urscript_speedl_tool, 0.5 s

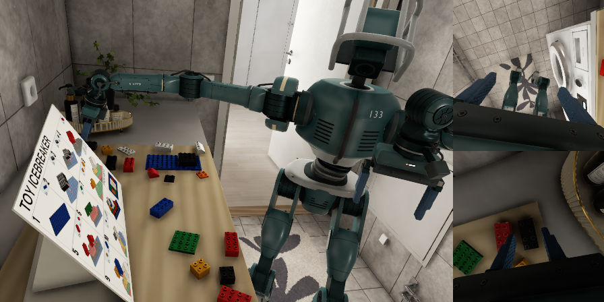R -449 492 988, -30 95 -4, -13 0 99, 45. L 376 339 501, 0 100 0, -95 0 31, 110. Base. Camera 562, 5 45 89, 99 -12 0

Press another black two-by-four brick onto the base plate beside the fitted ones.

speedl(in_tool([-0.014, -0.009, 0.042, 0.00, 0.00, 0.01]), a=5) # right
rq_move(159) # right
speedl(in_tool([0.000, 0.000, 0.000, 0.00, 0.00, 0.00]), a=5) # left
rq_move(0) # left
set_base([0.000, 0.000, 0.000])
